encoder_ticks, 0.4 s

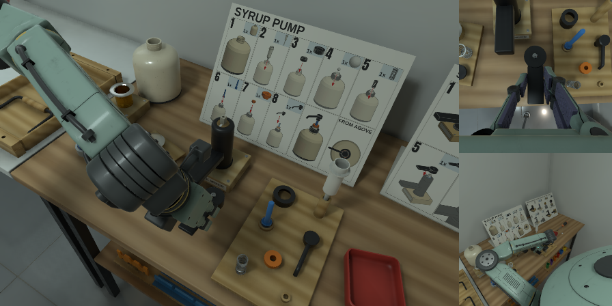R joints -29 109 80 129 -87 -93 73, 611 -213 107, 44 5 -90, 11 -99 0, 29. Torso joints 619. Camera 384 -428 589, 56 39 -73, 62 -78 5
1715,3292,2954,3514,1064,986,2881,29,619

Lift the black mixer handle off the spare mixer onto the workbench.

1740,3246,3060,3547,1156,1025,2823,0,618
